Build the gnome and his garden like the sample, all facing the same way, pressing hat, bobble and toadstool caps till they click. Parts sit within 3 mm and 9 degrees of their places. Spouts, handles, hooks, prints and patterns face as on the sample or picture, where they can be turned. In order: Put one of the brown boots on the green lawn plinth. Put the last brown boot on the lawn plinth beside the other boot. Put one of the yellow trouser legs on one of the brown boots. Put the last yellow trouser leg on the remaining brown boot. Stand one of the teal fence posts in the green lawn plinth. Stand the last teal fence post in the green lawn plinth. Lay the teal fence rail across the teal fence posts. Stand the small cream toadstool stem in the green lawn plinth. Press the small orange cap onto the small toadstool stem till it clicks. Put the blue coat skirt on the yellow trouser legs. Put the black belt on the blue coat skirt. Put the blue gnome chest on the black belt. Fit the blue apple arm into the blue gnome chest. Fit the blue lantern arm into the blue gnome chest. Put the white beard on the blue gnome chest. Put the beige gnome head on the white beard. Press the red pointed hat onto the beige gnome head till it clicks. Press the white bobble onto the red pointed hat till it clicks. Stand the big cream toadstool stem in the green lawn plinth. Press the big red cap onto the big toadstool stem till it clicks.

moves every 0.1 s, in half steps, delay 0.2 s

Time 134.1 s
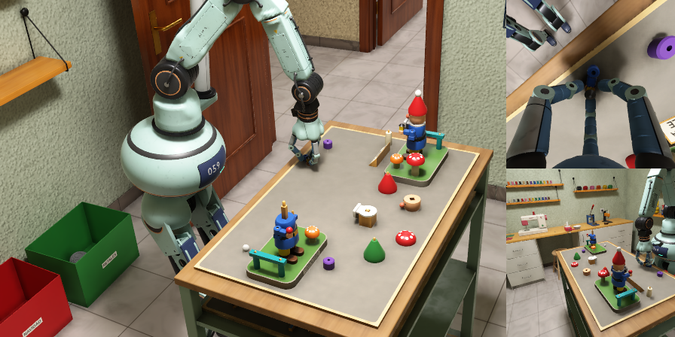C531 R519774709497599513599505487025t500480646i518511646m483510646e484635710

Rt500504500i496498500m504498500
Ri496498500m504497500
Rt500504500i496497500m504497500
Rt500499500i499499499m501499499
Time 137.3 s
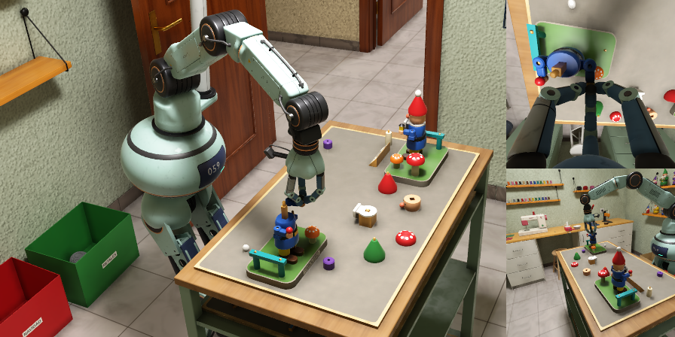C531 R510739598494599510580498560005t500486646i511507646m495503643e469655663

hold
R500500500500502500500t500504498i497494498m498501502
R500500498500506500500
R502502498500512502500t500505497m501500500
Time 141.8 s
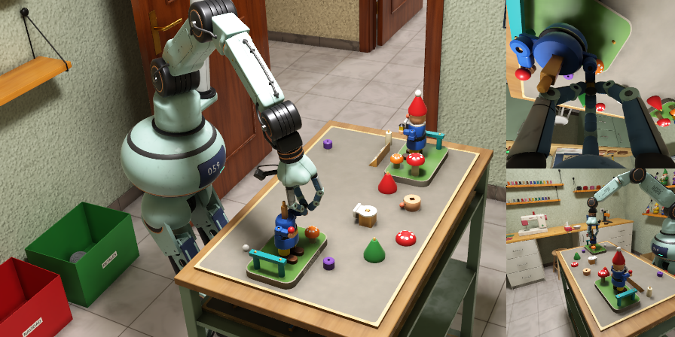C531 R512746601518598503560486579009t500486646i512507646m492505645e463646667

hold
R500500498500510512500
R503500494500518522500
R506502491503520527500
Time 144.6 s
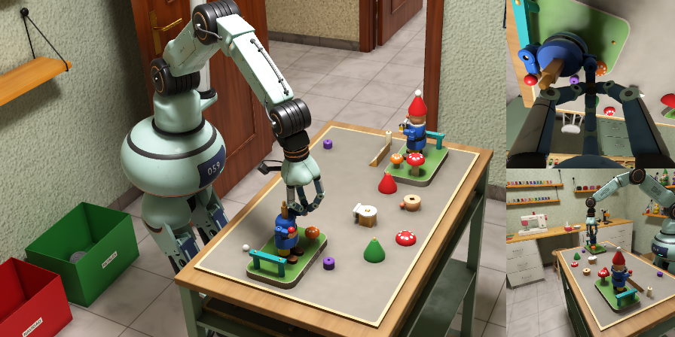C531 R512745600510599501571492570007t500487645i512508646m494503643e466647667

R505500497500498500500
hold
hold
hold
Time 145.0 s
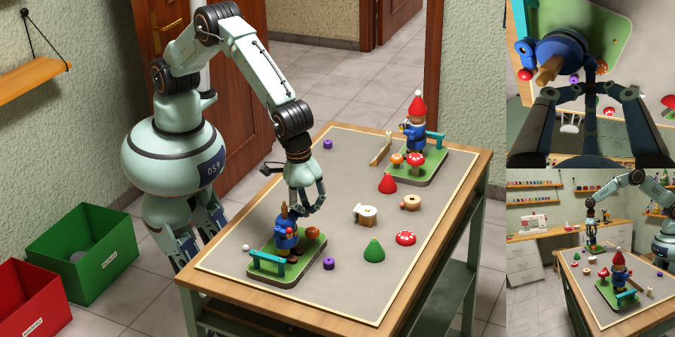C531 R512746600510600501570492571007t500487645i512507646m494503644e466648667

hold
Rt500503499i497496499
R498500500500502500500t500501500i499499500m501500500
R499500496501510506500t500499500i501500500m499501500
R498500491504520513500t500497500i502501500m498501500
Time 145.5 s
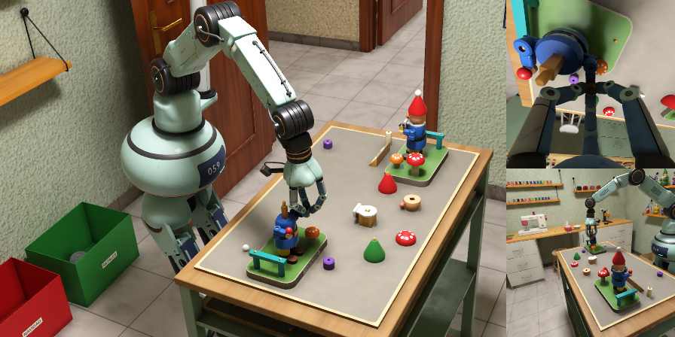C531 R513746600510600501569492572007t500487646i512508646m494503644e466648667

R498502489505526515500
R498502489505526517500m498501500
R498500489503526517500m495503501
R498500491503524515500i501500500m494503502
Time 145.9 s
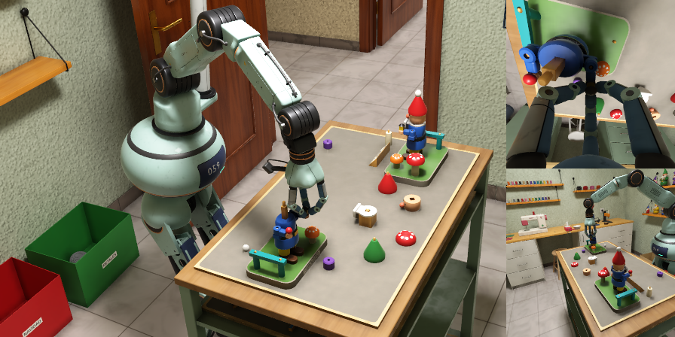C531 R512746598503600503578496562011t500484646i514509646m493504644e468652665

R499502496502516509500m494503502
Rt500499501i501500500
hold
Rm499501501
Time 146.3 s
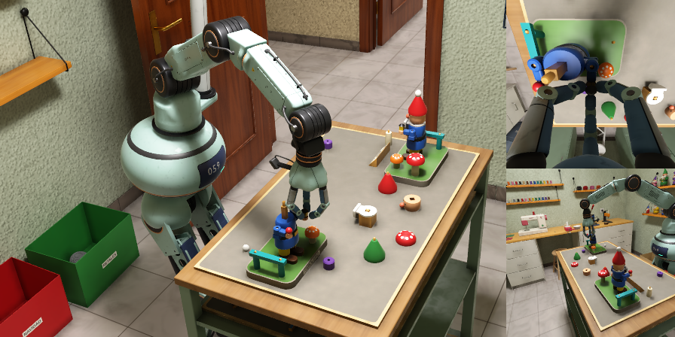C531 R511746596493600505587504548016t500483646i514509647m487507645e471657663

Rt500496500i504502500m495503501
hold
R500498500
hold
Rt500499500
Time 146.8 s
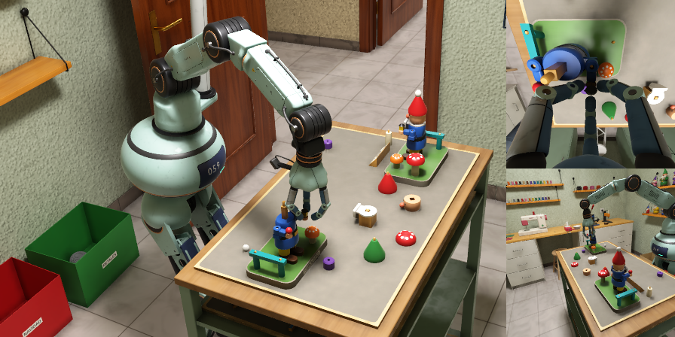C531 R511746596493600505588504548024t500480647i517510646m482510647e471657663

hold
hold
R500472500
R502446502
R514436511
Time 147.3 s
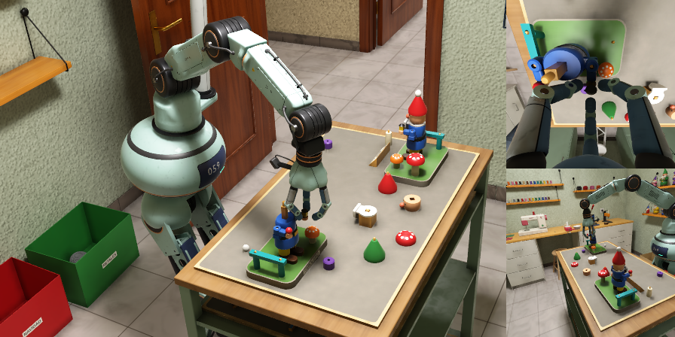C531 R511746597493600505588504548028t500478647i519511647m481511647e471657663

R530448522500498498500t500494500i505503500m495503500
R556478539498498498500t500483500i515509500m485509500
R575512555i514508500
R587540566498500498500
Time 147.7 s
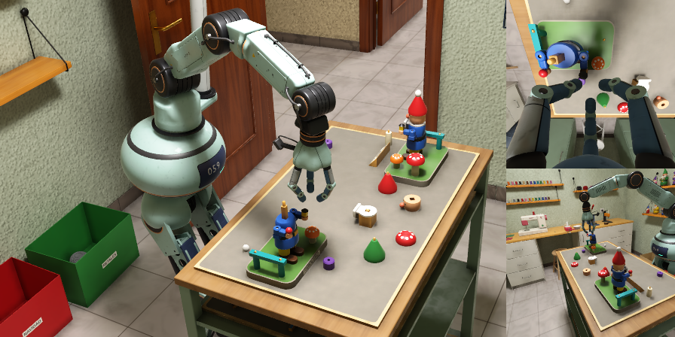C531 R516733600494600505587503549034t500474647i521512647m478512647e471653666

R591558568497498495500
R589566566497498493500
R585570565497498493500
R576570560
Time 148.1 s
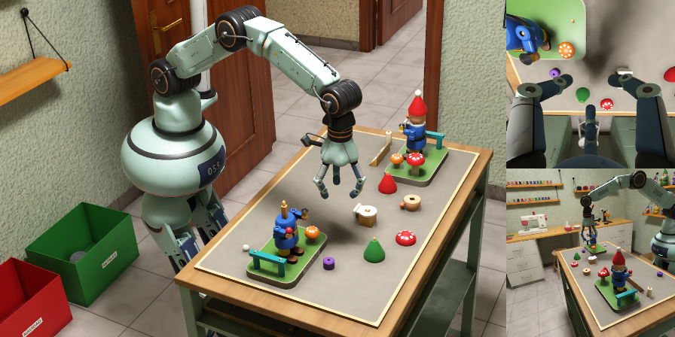C531 R534743614496600503587503550062t500461647i533519647m466520647e479654672

R565568551499498496500
R547556533
R528544522
R513524509
